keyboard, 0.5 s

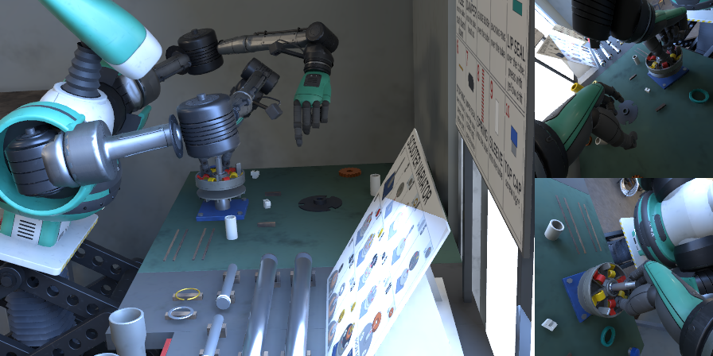R -151 536 1668, -13 96 26, -89 0 -46, 5, tips 16 32 124, 16 59 126, 7 45 62, -11 43 56, -22 42 51. L 44 494 1738, -9 100 1, 23 1 97, 45, tips 16 -6 121, 15 -89 125, 6 -43 74, -10 -41 66, -21 -39 60. Base. Camera 626, -2 32 95, 100 7 0

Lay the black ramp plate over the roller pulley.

R> a3 r49 w4 e3 z3 thumb 0 -2 0 index 0 3 0 middle 0 -2 6 ring 0 -1 4 little 1 -3 3 L> d50 f47 s68 i1 q12 j6 x20 thumb 1 -10 -10 index 1 12 -12
